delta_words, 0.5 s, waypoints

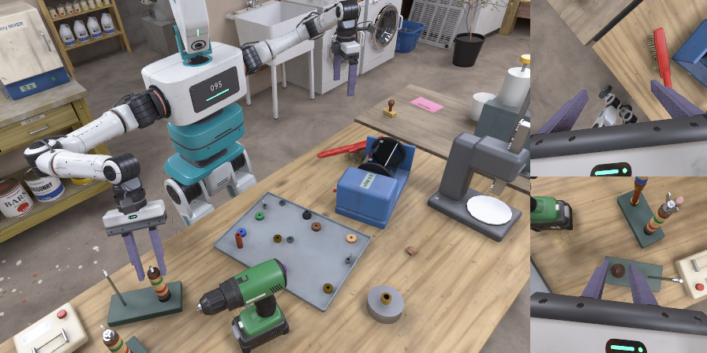R -333 693 507, 10 91 -41, -97 0 -22, 40. L 239 602 1230, 0 100 0, 20 0 -98, 128. Base. Camera 832, -6 64 77, 100 9 0

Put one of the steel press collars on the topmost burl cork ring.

R right 34 up 44 away 31 tipaway 1 ccw 5 B500500500
